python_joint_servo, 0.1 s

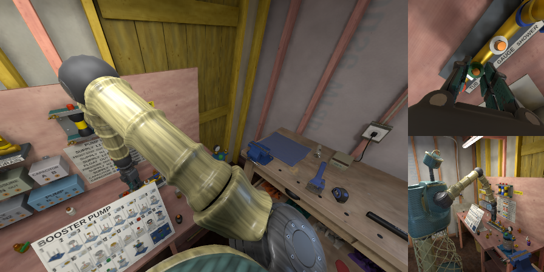R joints 121 -8 -2 97 14 -25 66, 760 -175 84, -1 0 -100, -96 -29 1, 31. Torso joints 756. Base. Head -49 35. Camera 108 -67 821, 53 -62 -58, -76 -65 0
arm.servo_j([2.110, -0.139, -0.042, 1.691, 0.248, -0.440, 1.152])
arm.gripper.move(0.031)
torso.move(0.756)
base.move(0.000, 0.000, 0.000)
head.move(-0.859, 0.618)

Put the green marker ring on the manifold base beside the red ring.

arm.servo_j([2.096, -0.137, -0.041, 1.686, 0.249, -0.429, 1.151])
arm.gripper.move(0.000)
head.move(-0.858, 0.619)
